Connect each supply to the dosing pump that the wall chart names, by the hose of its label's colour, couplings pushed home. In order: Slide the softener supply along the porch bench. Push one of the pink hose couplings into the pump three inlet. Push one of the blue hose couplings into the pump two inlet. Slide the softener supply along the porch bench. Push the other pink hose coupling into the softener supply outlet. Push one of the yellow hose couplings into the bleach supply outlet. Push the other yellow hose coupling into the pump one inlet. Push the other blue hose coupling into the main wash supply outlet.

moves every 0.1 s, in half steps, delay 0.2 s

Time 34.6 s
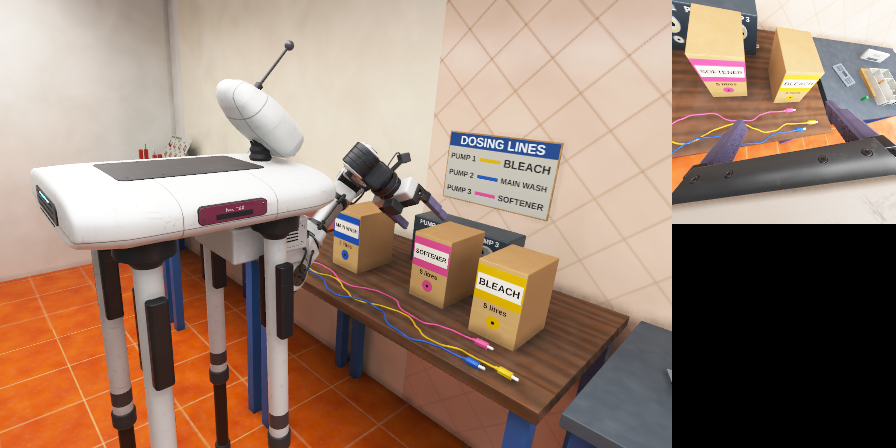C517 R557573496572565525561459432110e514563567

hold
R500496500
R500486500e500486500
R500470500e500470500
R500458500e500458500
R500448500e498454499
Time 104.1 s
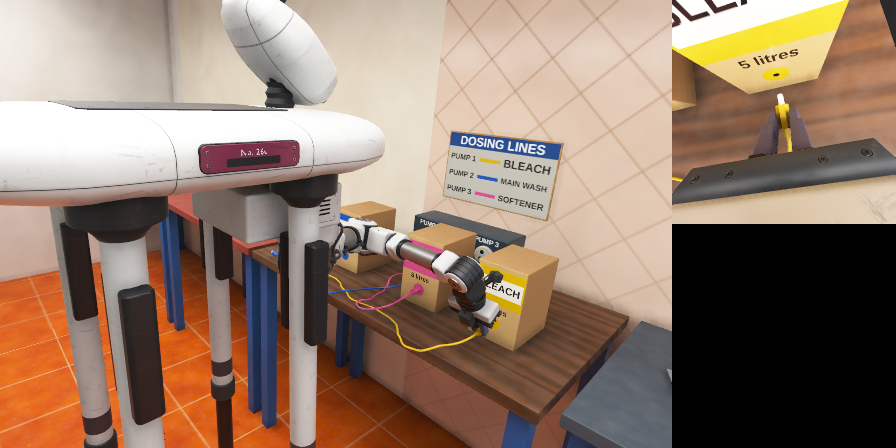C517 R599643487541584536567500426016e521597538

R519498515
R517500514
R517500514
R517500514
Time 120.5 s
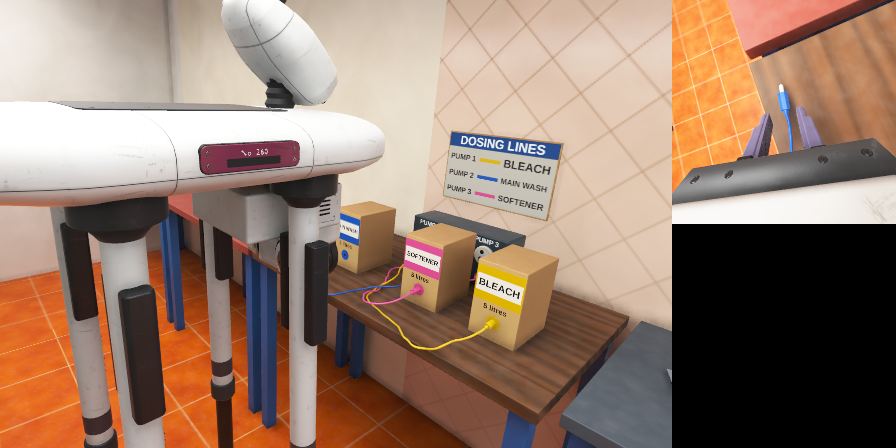C517 R450643626469583546583500556034e424578521

R500500500500498500500
hold
hold
R498510509500504500500
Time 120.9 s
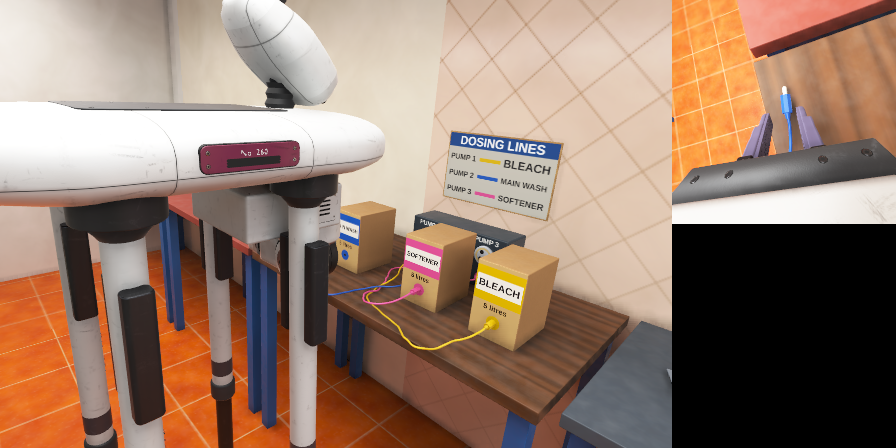C517 R450644627466583545580500560034e426579523

R494522516500508500500
R489536520500510500500
R488542521500510500500
R490540518
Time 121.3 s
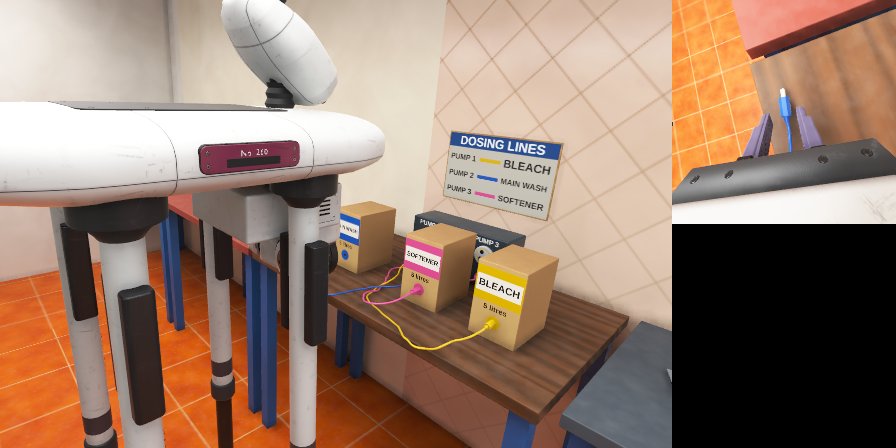C517 R449648629468583546583500556034e426582523

R493528512
R496518507
R499508504
hold
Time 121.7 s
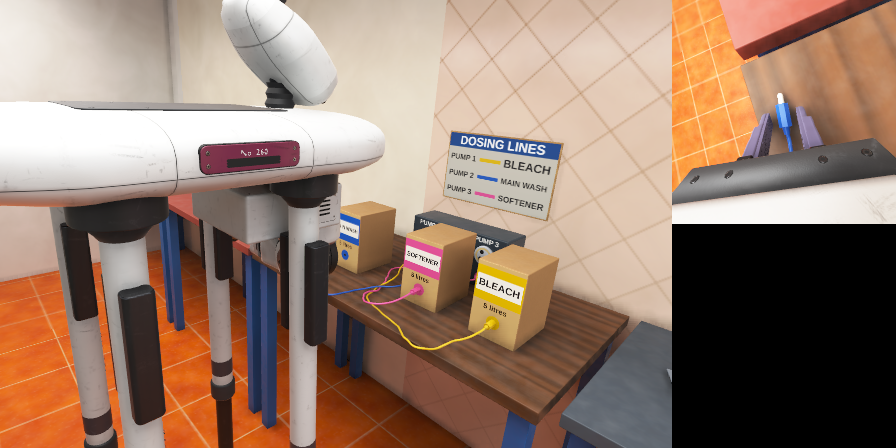C517 R447655632469583547584500554034e427585524

hold
R498500499500500500466
hold
R500500500
hold
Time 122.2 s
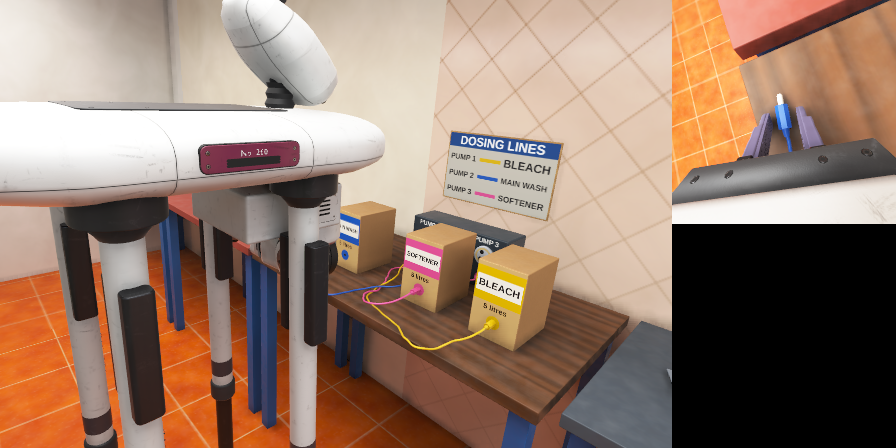C517 R447655632469583547584500554034e428586525

hold
hold
hold
hold
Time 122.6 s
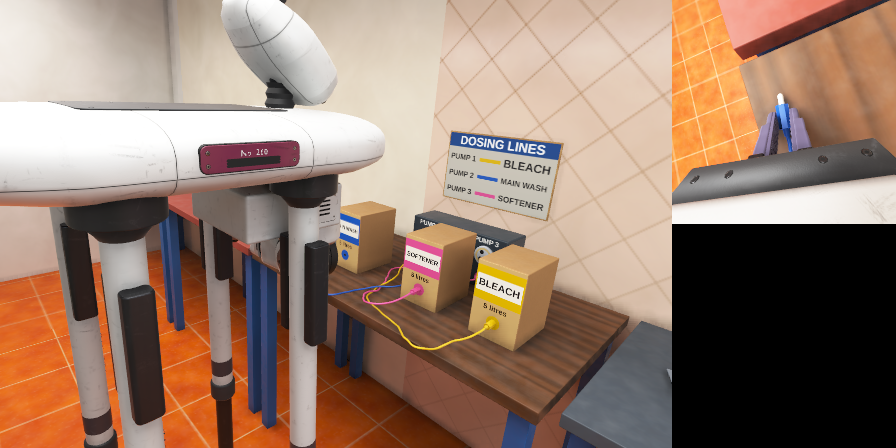C517 R447655632469583547584500554016e428586525

R503484497500502500500
R508466494500508500500
R522450482500528500500
R542444467500548500500
R561444451500558500500
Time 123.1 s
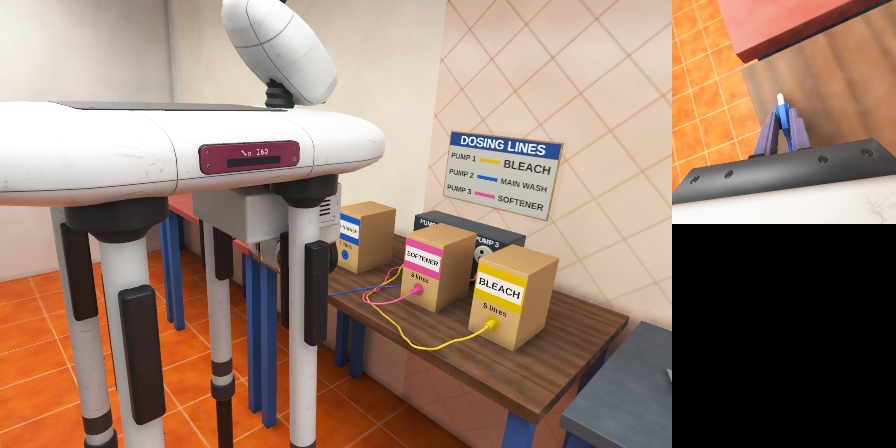C517 R449649631474583550589500546016e425582522

R579450438498562499500
R592460428497562500500
R599472424497562500500
R605484423497564500500e479482469
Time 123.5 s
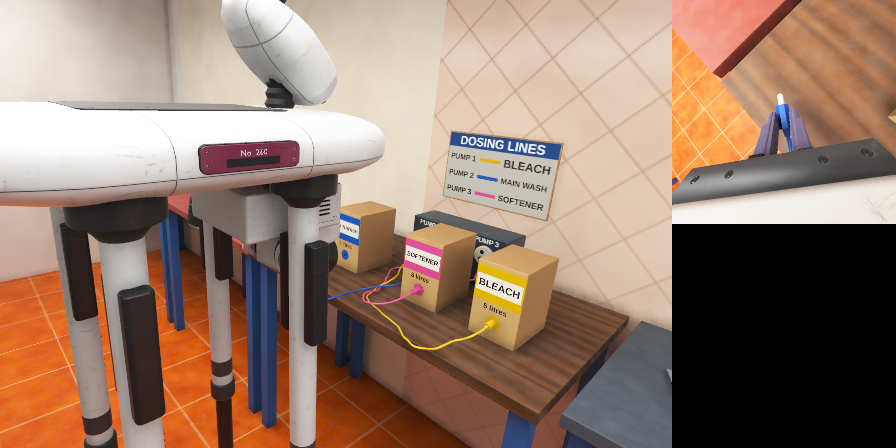C517 R462639620494582556600500510016e417577514

R607496427498564499500
R605514436498564499500
R597528448497562497500
R584534468496560499500
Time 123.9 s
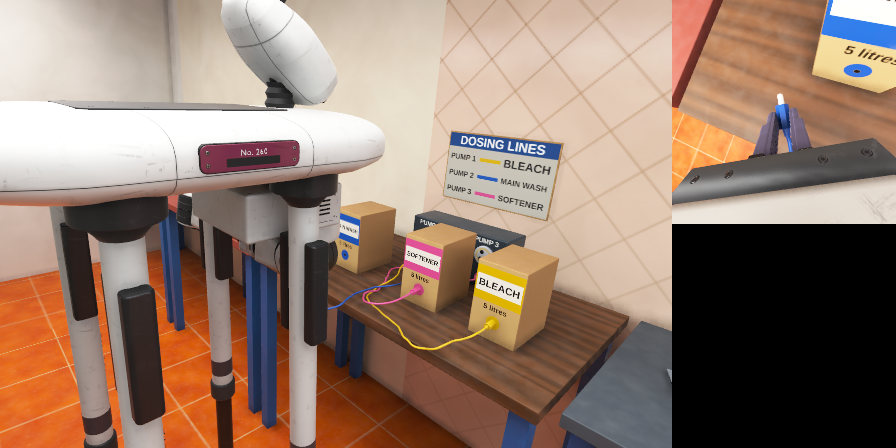C517 R484636605519583553594501465016e413574508

R565530484498554499500
R542522496500538500500
R524512502500524500500
hold
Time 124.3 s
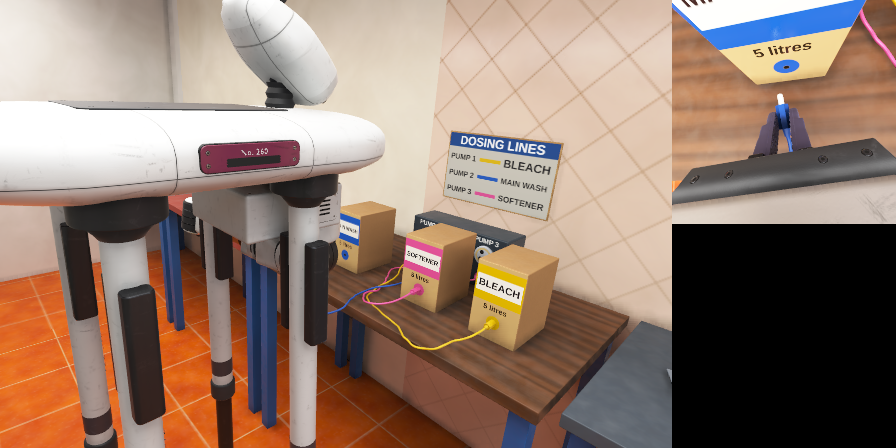C517 R500642599539583540572500431016e414579510

hold
R500498500500500500500
hold
R502500501
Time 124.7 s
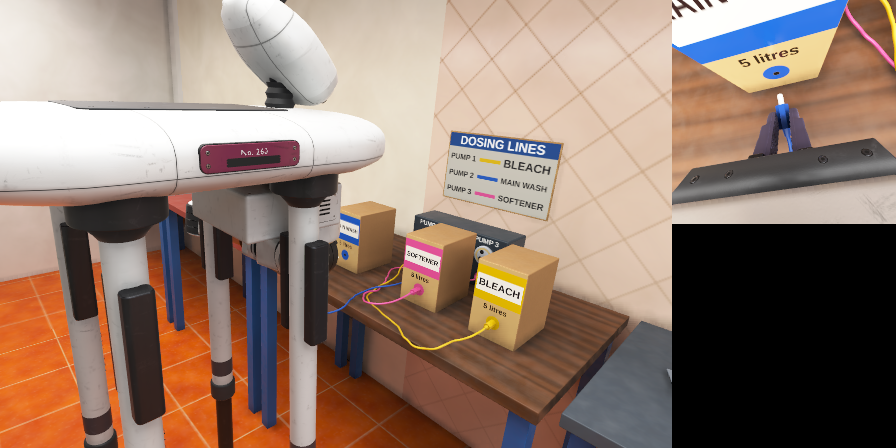C517 R502643599541583537567500426016e416582512

R505500504
R508500506
R514500511
R519498515
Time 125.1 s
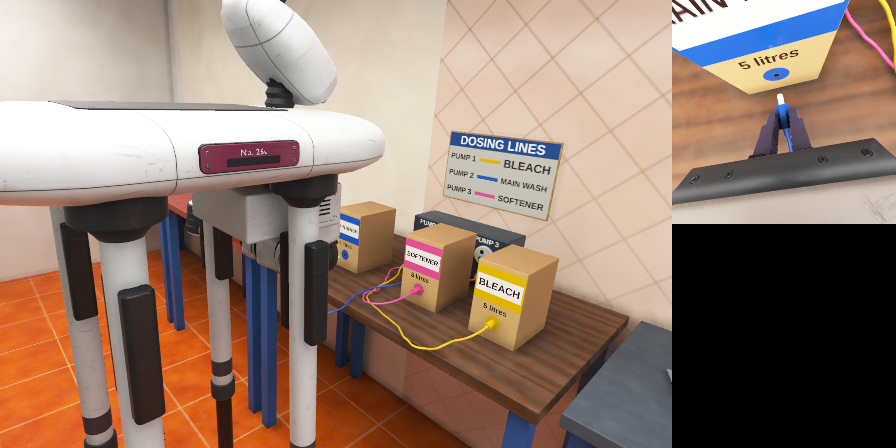C517 R503643600541583537567500426016e416582513

R520498517
R517500517
R516500516
R517500514
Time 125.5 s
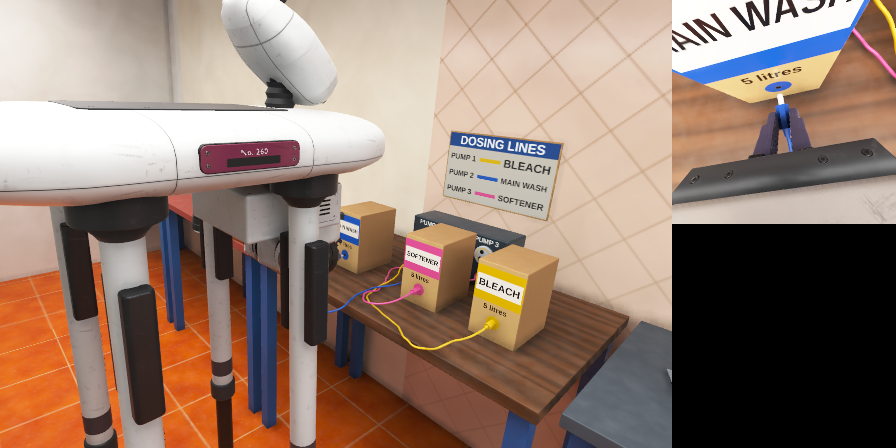C517 R506643603541583537567500426016e419582516

R517500514501500498500
R517502517503500497500
R519504518505500497500
R517504517505500497500
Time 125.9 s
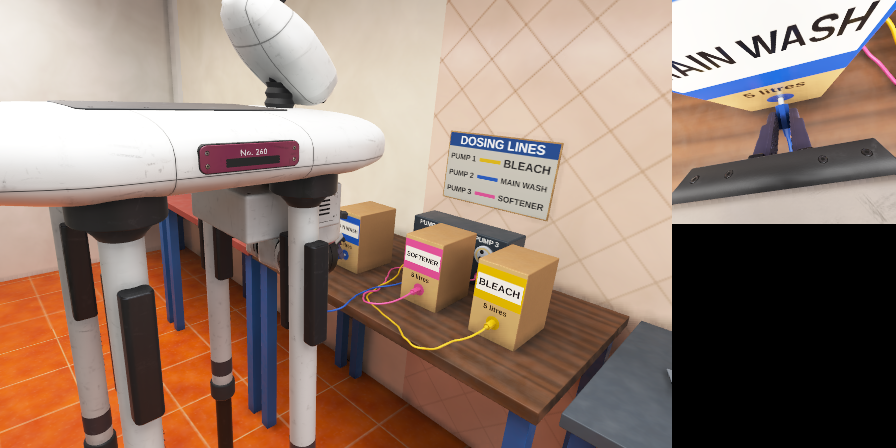C517 R509643605542583537567500426016e422582519

R519504518
hold
R505502507501500498500
R498500499499500502500
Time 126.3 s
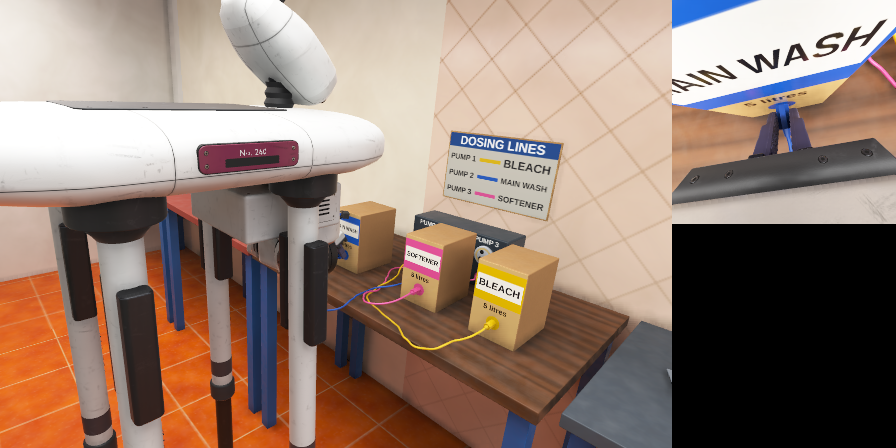C517 R511643607542583538567500425016e423583521

R498498499
hold
R498500499
hold
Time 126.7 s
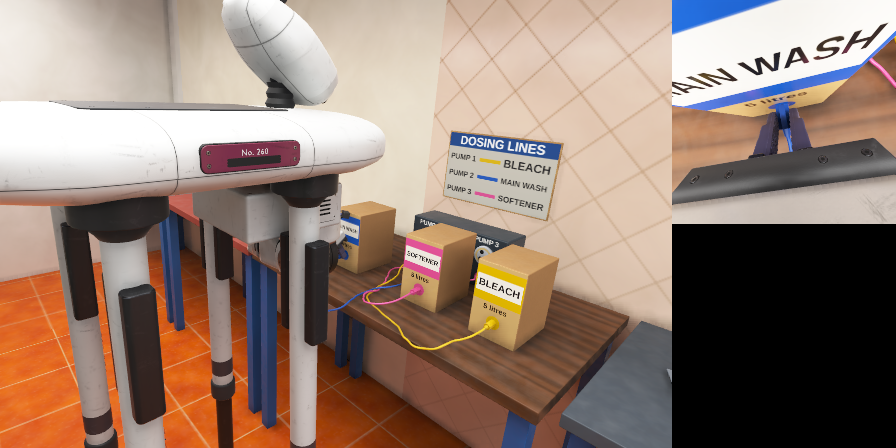C517 R511643607541583537567500425016e424582521

hold
hold
R498500499500500500518
hold
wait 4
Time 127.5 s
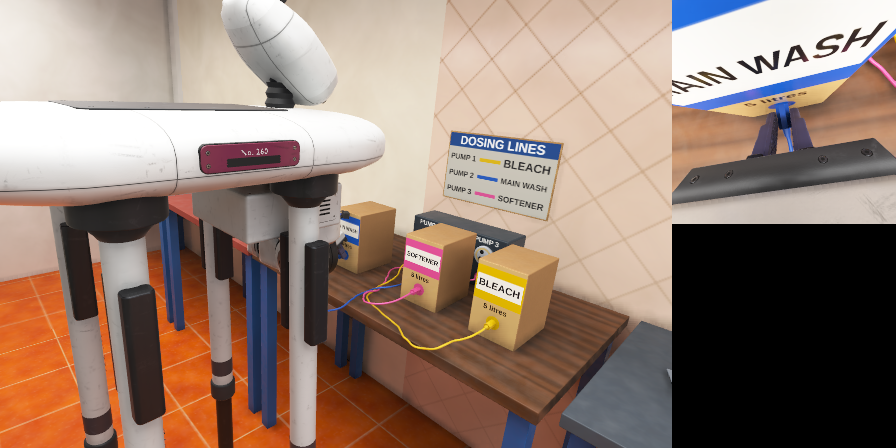C517 R510643607542583537567500425033e423582520

R498494499
R495486496
R489472488
R480456481
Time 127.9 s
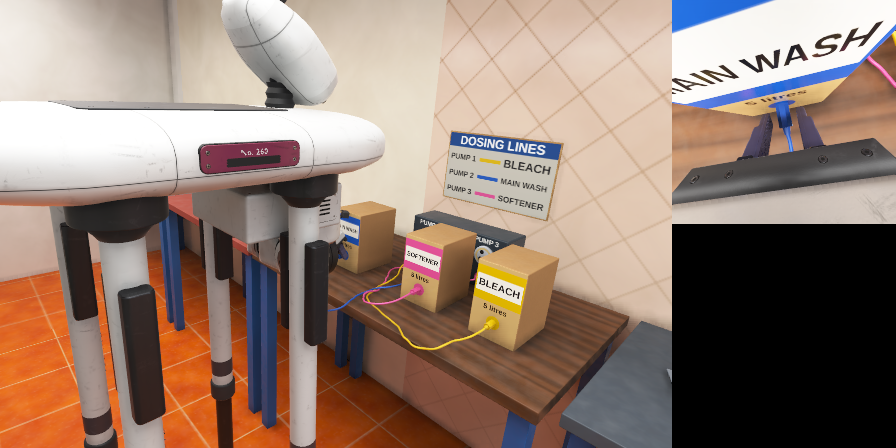C517 R510642606542583537567500425034e423582520

R480460481e479490478
R489478491e488524490
R497496497
R500502500e501562498
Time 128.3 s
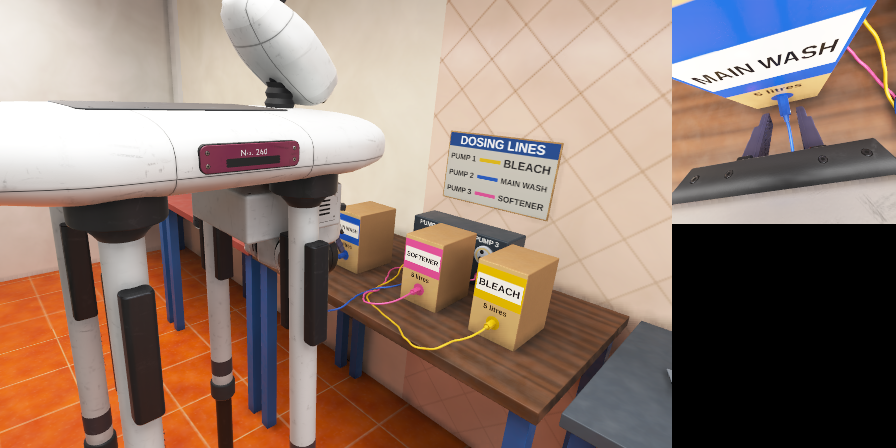C517 R507635603542583538567500425034e420579517

Re506578499
R491492492500500500540e499558492
R469462472500500500540e477512471
R447438451500500500540
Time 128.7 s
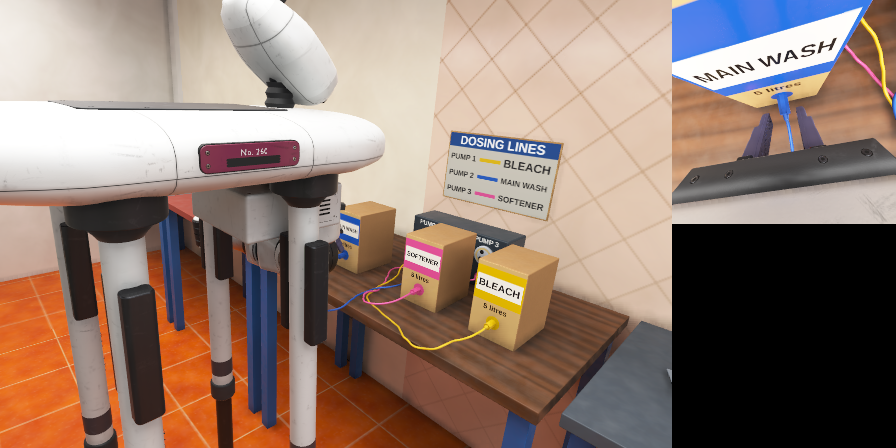C517 R506634603542583537567500425034e420591516

R436430442500500500540
R438438444499500502540
R444446449499500502540
R455456458498500499540
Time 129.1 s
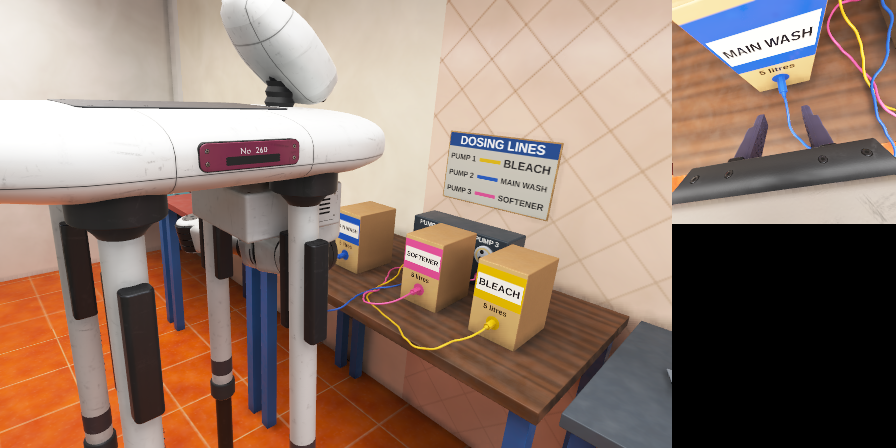C517 R495622593542583538567500426056e412590507

R469468469498500499535
R483482483
R494492495
R498498499
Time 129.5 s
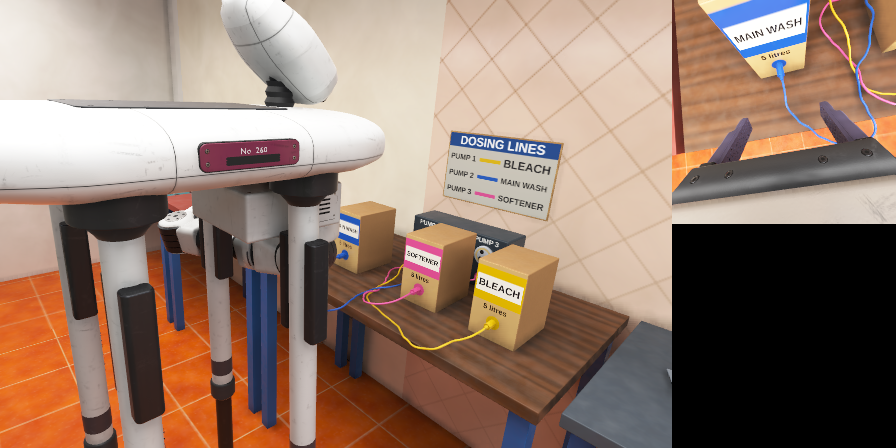C517 R487613585542583538567500426103e406587497

hold
hold
hold
hold
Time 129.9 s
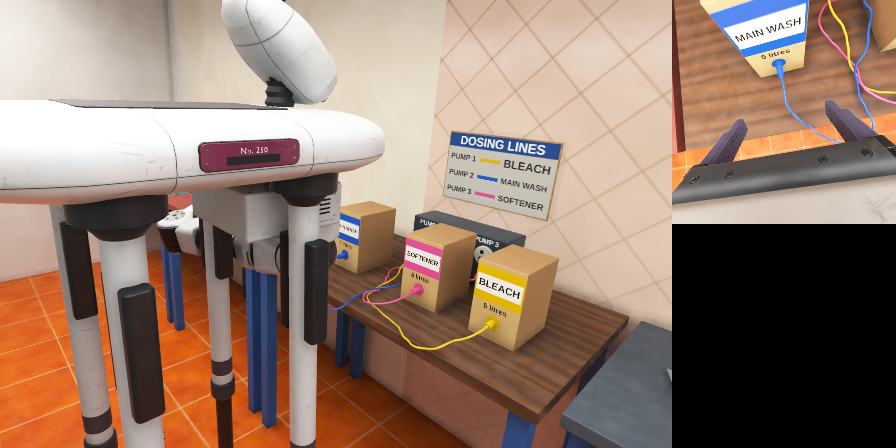C517 R486613585542583537567500426109e406586496

hold
hold
hold
hold
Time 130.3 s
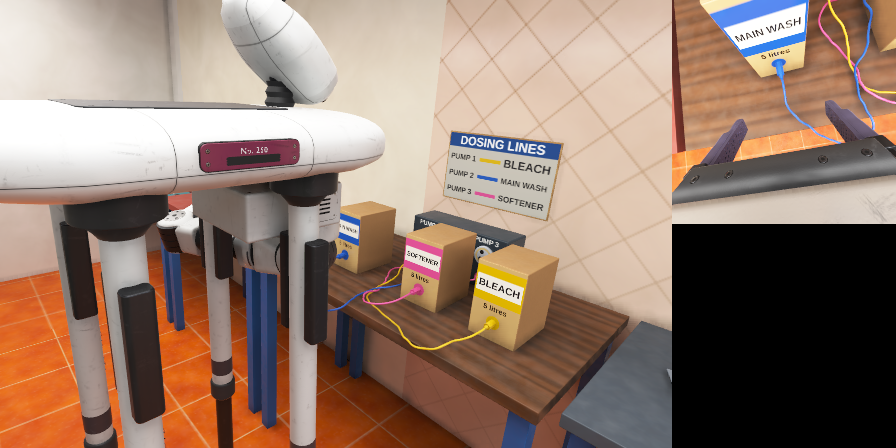C517 R486613585542583537567500426109e406586496

done
